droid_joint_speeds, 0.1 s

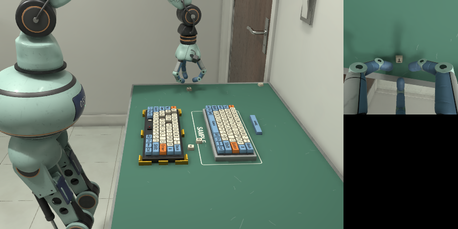R joints -14 39 104 -1 33 -148, 483 120 42, 0 1 -100, -95 31 0, 36, tips 0 -26 133, 22 13 132, -23 13 132. Torso joints 318. Base. Camera 380 -1203 540, 3 90 -43, 100 -3 0

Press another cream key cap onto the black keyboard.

[0.02, 0.27, -0.11, 0.00, -0.16, -0.02, 0.86, 0.000, 0.035, -0.005, -0.045, -0.025, 0.000, 0.045, -0.026, 0.000, 0.000, 0.000, 0.000, 0.00]
